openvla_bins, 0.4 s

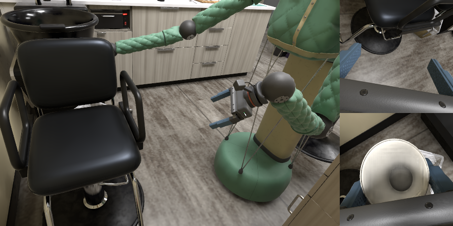R -516 -269 1400, -71 61 35, -9 -58 81, 80. L 152 -5 725, -74 33 59, 16 -77 62, 110. Camera 1272, 9 -81 -58

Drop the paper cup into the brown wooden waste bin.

114 130 134 128 128 128 185 128 128 128 128 128 128 255
